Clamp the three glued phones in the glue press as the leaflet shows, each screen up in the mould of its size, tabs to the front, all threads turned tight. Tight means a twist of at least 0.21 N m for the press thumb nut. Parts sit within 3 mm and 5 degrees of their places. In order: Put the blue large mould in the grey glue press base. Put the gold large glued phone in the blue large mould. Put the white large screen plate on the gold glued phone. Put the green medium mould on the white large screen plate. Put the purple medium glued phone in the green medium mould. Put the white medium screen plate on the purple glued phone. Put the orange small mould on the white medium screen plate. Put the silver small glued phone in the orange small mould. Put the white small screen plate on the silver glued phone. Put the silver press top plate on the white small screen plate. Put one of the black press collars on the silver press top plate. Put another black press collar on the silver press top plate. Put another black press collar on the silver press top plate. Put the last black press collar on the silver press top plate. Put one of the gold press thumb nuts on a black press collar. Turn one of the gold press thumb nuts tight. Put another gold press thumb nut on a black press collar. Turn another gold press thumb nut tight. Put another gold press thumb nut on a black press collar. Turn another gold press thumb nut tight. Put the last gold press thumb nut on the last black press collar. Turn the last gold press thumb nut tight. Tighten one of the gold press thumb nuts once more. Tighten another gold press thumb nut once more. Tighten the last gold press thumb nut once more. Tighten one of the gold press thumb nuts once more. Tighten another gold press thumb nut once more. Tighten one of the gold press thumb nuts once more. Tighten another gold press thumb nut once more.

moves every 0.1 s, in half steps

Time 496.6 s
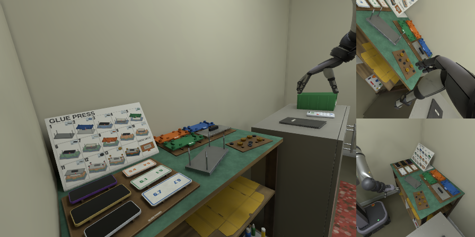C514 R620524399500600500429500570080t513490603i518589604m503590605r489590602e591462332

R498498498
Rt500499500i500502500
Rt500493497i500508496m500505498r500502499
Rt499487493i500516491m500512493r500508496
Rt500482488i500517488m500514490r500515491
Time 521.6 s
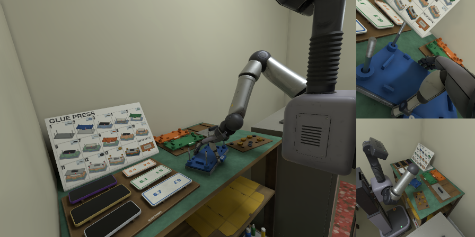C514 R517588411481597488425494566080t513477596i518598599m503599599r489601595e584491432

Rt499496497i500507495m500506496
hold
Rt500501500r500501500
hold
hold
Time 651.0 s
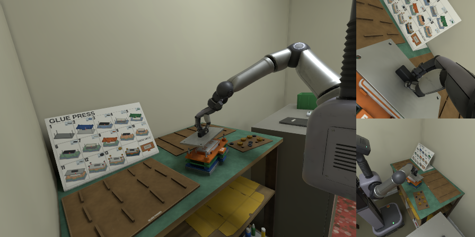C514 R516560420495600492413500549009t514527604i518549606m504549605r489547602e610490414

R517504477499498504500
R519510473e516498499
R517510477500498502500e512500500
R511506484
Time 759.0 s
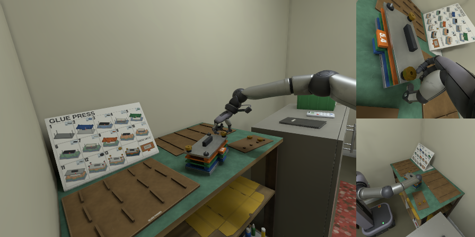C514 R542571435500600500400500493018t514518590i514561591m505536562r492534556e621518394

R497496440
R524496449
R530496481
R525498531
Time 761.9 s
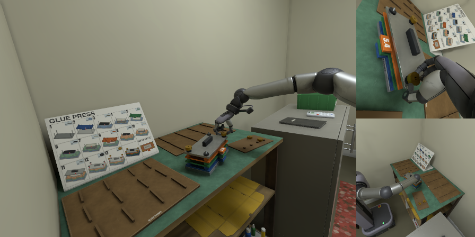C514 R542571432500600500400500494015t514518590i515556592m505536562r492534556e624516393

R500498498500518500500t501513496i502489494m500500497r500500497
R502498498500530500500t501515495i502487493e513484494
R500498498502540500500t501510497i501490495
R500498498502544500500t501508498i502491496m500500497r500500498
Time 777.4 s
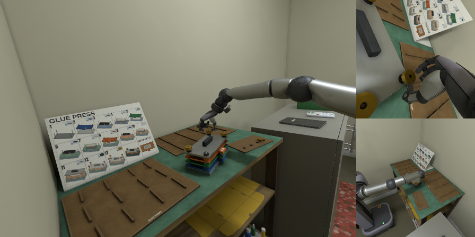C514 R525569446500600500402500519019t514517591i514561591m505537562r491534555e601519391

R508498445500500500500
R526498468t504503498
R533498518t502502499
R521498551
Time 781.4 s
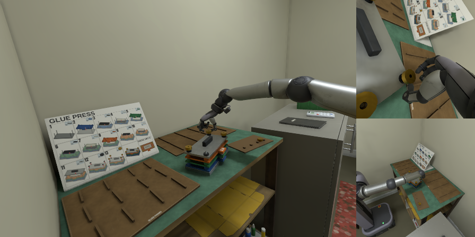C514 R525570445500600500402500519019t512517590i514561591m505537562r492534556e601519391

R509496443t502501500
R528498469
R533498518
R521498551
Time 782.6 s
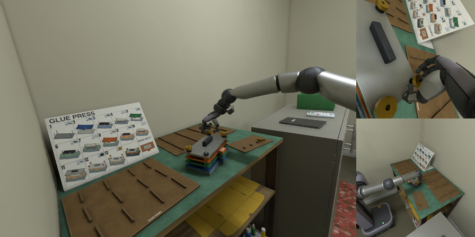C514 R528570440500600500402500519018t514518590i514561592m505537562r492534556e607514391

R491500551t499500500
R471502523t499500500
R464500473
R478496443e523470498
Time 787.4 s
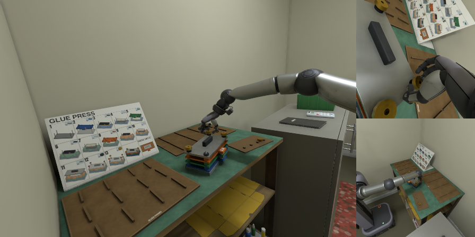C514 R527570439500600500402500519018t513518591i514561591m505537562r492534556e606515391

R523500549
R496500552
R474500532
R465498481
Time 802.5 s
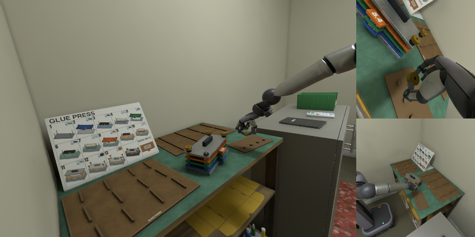C514 R567572430500600500415500553013t514521591i515556592m505537554r491535548e640494379

R402466427498468500500
R402472425498466500500r500501499
R400478425500466500500
R400484425500466502500
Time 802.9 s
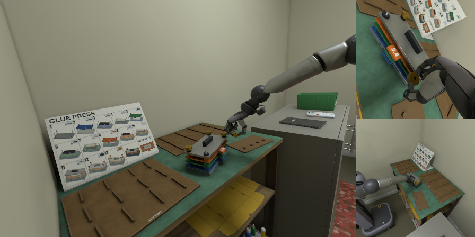C514 R549567417501600500406501534013t514521591i515556592m505537553r491536547e633492379

R398488424500466502500e446510517
R398488424500466502500e442514516
R400488425500466500500
R400490423500466500500
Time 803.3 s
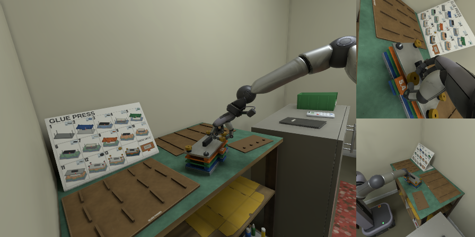C514 R531565404501600500401501514013t514521591i515556592m505537553r491536547e622494381

R404490425500466500500
R409490430500468502500
R427492444500476502500
R447494458500482502500
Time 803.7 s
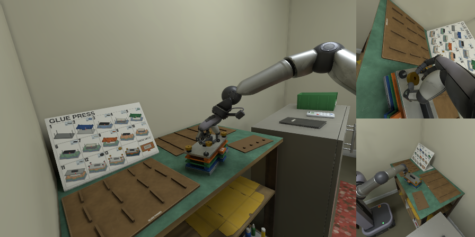C514 R516564392500600500400500496013t514521591i515556592m505537553r491536547e609496382

R472496477
R488496488
hold
hold
hold
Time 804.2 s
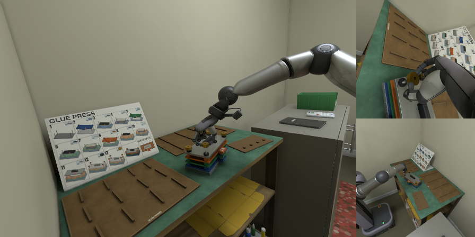C514 R514564390500600500400500493013t514521591i515556592m505537553r491536547e606497382

hold
hold
R502500500
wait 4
R501500496502500498500
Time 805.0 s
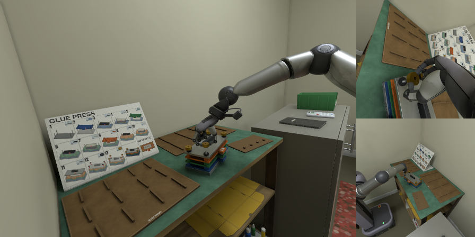C514 R514564391500600500400500493013t514521591i515556592m505537553r491536547e607497382

R501504496505500497500
R501508496507500495500
R499512496
R499512496505500497500
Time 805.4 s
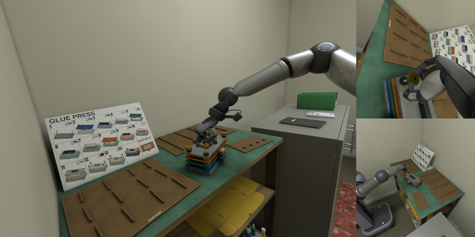C514 R514565390502600503400502493013t514521591i515556592m505537553r491536547e605496381

R500512498
R500512498
R500510498
R500510498
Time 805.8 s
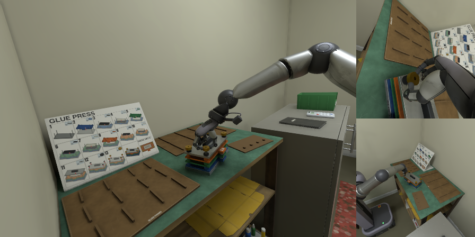C514 R514568390503600504400503493013t514521591i515556592m505537553r491536547e604497381

R500510498
R500510498
hold
R500498498
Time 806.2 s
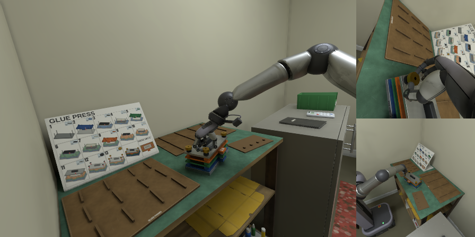C514 R514569390503600504400503493013t514521591i515556592m505537553r491536547e604497381

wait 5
Rt500503499i500496499
Rt500501500i500498500
Rt500499500i500501500
Rt500498500i500502500
Rt500496500i500503499
hold
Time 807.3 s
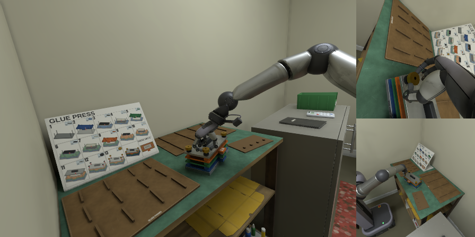C514 R514569390503600504400503493017t514518591i515559591m505537553r491536547e604497381

Rt500498500i500502500
Rm500499504r500499503
Rt500501499m500499506r500499504
Ri499501500m500499507r500499504
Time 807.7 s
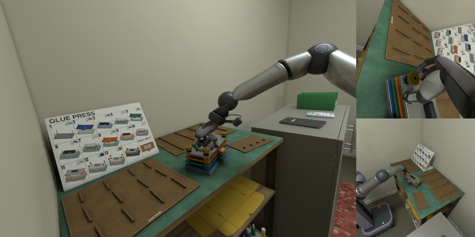C514 R514569390503600504400503493018t514518591i515560592m505536557r491535550e604497381

R502498500m500500505r500499505
R508500512497500504500m500500503
R513502527493500505500m500501502r500499503
R498502524493500505500r500500502
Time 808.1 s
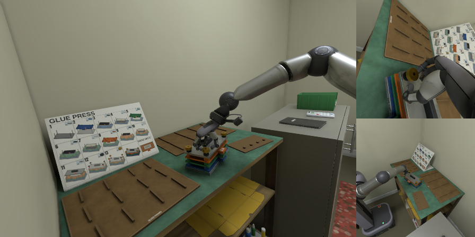C514 R515569393501600501400501493018t514518590i514561592m505537562r491534554e606499383

R474500509m500500501
R471500472
R484498442
R514498444
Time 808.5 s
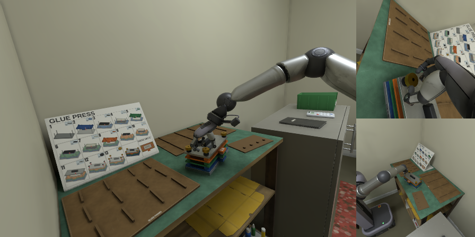C514 R513570389500600500400500493020t511517591i514561592m505536562r491534555e604499382

R531500465
R528500513500500500500
R515498554
R486500552
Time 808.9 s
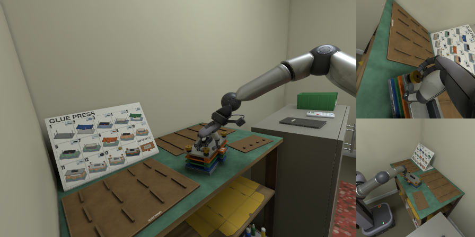C514 R516569392500600500400500493019t514518590i514564592m505536562r491534555e607498383

R466500528i500497499
R469500478
R486498443
R514498444
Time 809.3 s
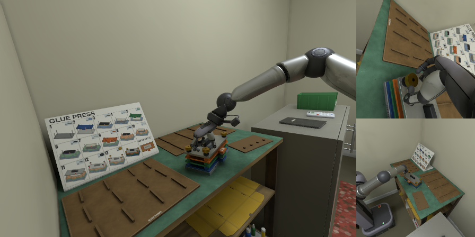C514 R513570389500600500400500493020t511516591i514561591m505536562r491534555e604499382

R533500465
R530500516t502502500
R515498554
R484500552
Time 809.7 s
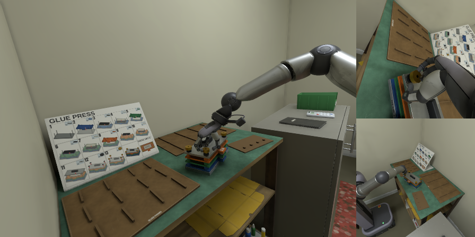C514 R516569391500600500400500493019t514518591i514564592m505536562r491534555e607498383

R466500528
R469500480t499500500
R486498443
R514498444
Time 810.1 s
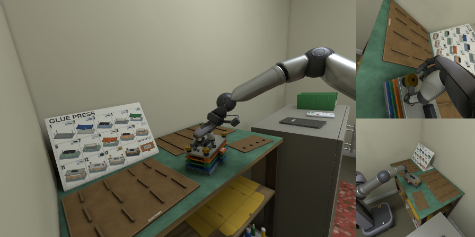C514 R513570389500600500400500493020t511516591i514561591m505536562r491534555e603499382

R533500465t504502499
R528498513t503502499
R515500554t501501500
R486500552
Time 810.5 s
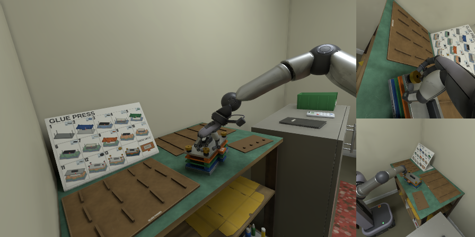C514 R516569391500600500400500492019t514518590i514564592m505536562r491534555e607498382

R466502528
R469500480
R484498442e485480481
R514498444e511474486
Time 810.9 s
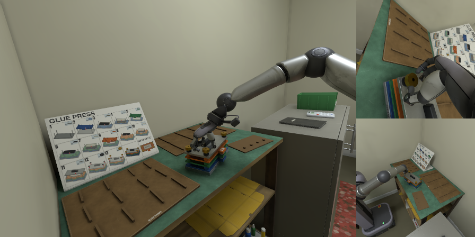C514 R513570389500600500400500493020t511516591i514561591m505536562r491534555e603499382

R533498465
R530498516t503502499
R515498554t501500499
R485500550
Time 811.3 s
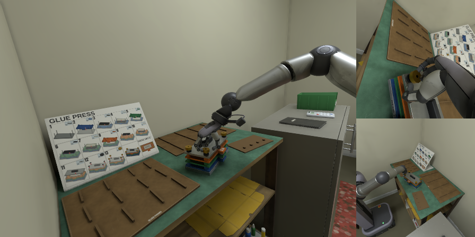C514 R516569391500600500400500493019t515518590i514564592m505536562r491534555e607498383

R467502526t499500500
R469500480
R484498442
R514498446
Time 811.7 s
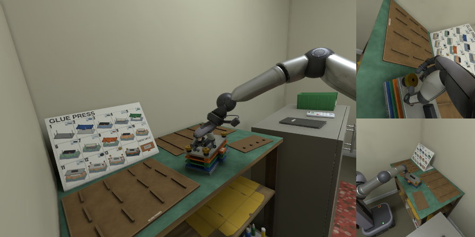C514 R513570389500600500400500493020t511516591i514561591m505536562r491534555e604499383

R533500465
R530500516t503502499
R515498552t501501500
R487500550
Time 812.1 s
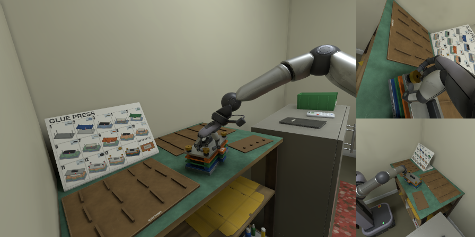C514 R516570390500600500400500492019t514518590i514564592m505536562r491534555e607498383

R466502528
R469500480i500497500
R484498442i500499500
R514498444
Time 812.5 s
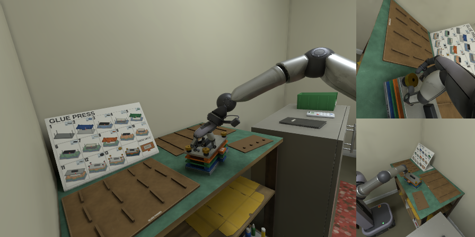C514 R513570389500600500400500493019t511516591i514560591m505536562r491534555e604499382

R533500465
R530500516t502502499
R515498554t501500500
R484498552i500501500
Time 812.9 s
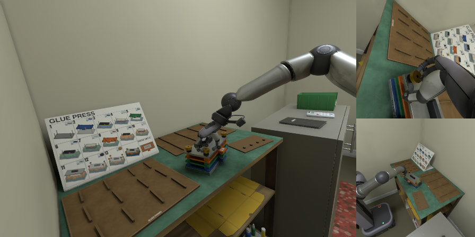C514 R516570391500600500400500493019t514518591i514564592m505536562r491534555e607498383

R466500528i500497499
R469500480
R486498443
R514498444
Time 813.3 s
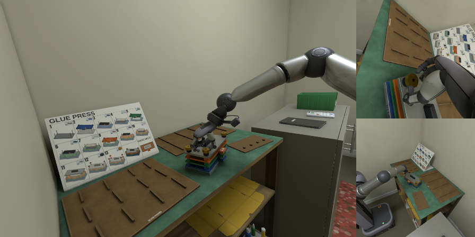C514 R513570389500600500400500493020t512516591i514561591m505536562r491534555e603499382

R532500467
R530500516t501502499
R515500554
R485500550
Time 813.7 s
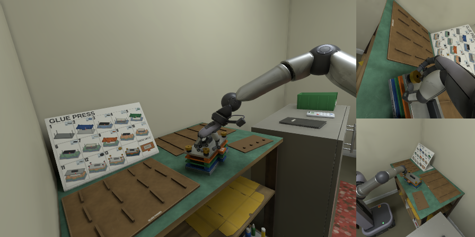C514 R516570391500600500400500493019t514518590i514564592m505536562r491534555e607498382

R466502528
R469500480e472504495
R486498445e485482483
R514498444
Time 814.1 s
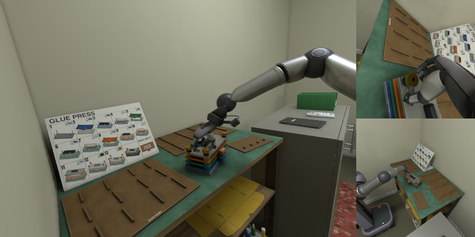C514 R513570389500600500400500493020t511516591i514561591m505536562r491534555e604500383

R531498465
R530498514
R517498552
R497500538
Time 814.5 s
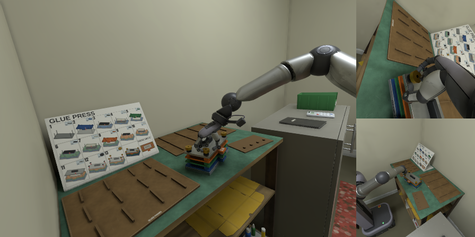C514 R516570391500600500400500493020t514518590i514564592m505536562r491534555e607498383

R484502507
R486500485i500496499
R491498482i500497500
Ri500499500
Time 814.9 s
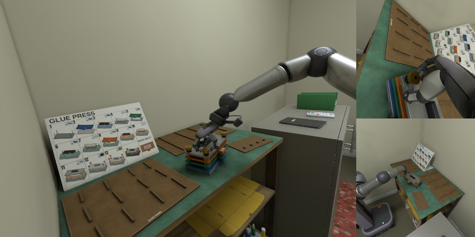C514 R514570390500600500400500493017t514518590i514560591m505536562r491534555e605499383

Ri500501500
Ri500501500
R500500500
R508500514
R511500527
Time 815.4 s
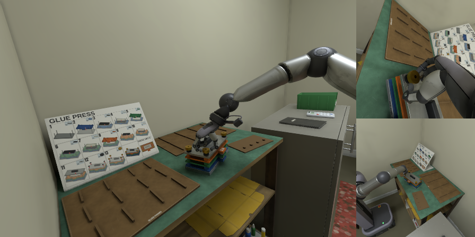C514 R515570392500600500400500493018t514518590i514561591m505536562r491534555e606499383

R495500526
R472500509
R471500472
R484498442
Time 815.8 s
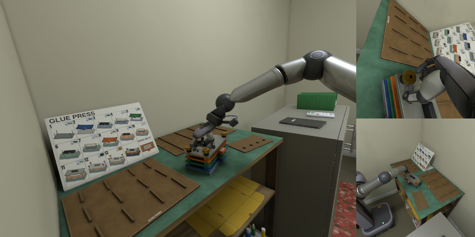C514 R512571392500600500400500493018t512517590i514561591m505536562r491534555e603501384

R514496444
R533498463
R528500511t503502499
R515500554t501500500
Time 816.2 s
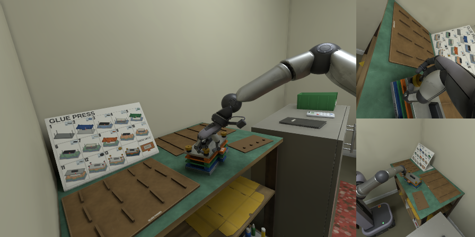C514 R516570389500600500400500493018t514518590i514562592m505536562r491534555e606497382

R486500552
R466500528
R467500478
R484498442
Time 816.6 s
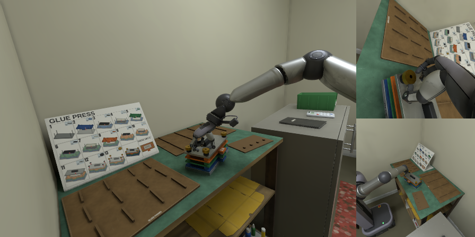C514 R512571392500600500400500493019t512517591i514561591m505536562r491534555e603501383

R514496444
R533498465
R528500513t502502499
R515500554t500501500
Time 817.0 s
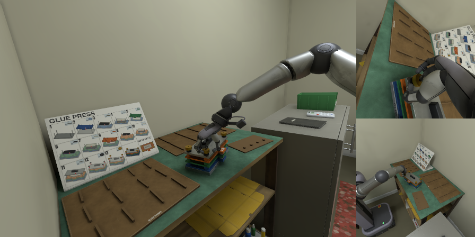C514 R516570388500600501400500493018t514518591i514561591m505536562r491534555e606497382

R486500552
R466500528
R467500478e473504493
R484498442
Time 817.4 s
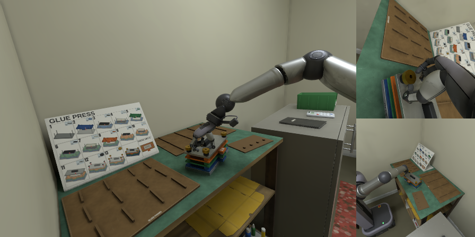C514 R512571393500600500400500493018t514518591i514561591m505536562r491534555e603501383

R514498444
R533498465t504502499
R528498513t503502499
R515498554
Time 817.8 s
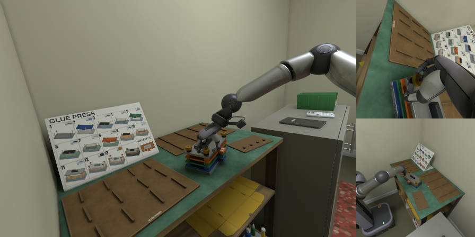C514 R516570389500600500400500493018t514518590i514562592m505536562r491534555e607498382

R487500550
R467502526t499500500
R469500480
R484498442
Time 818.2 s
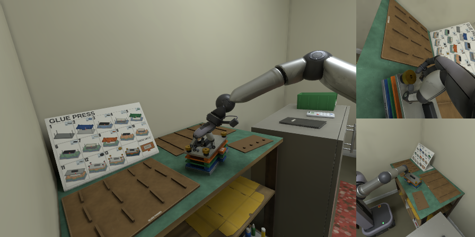C514 R512571392500600500400500493019t512517591i514561591m505536562r491534555e604501384

R514496446
R533498465t504502499
R528500513t504503499
R515500552t501501500
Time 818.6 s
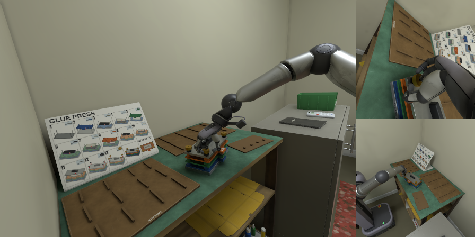C514 R516570389500600500400500493018t514518590i514562592m505536562r491534555e606497382

R487500550
R466500528
R467500480
R484498444
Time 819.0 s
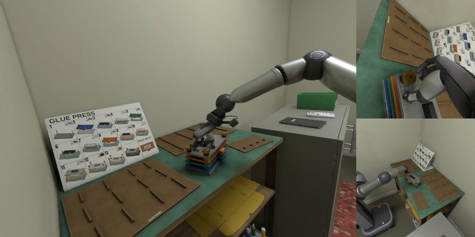C514 R512571393500600500400500493018t514518591i514561591m505536562r491534555e603501383

R514496444
R533498463
R528500511t504502499
R515500554t501501499
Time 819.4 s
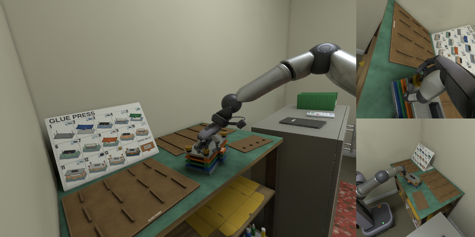C514 R516570389500600500400500493018t514518590i514562592m505536562r491534555e606497382

R486500552
R466500528
R467500480
R486498443
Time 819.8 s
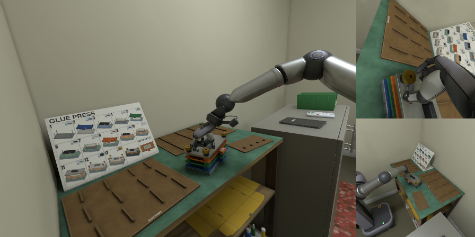C514 R512571393500600500400500493018t513518590i514561591m505536562r491534555e603501383

R514498444e511472486
R531500463t505501500
R528498513t503501500
R515498554t501500500
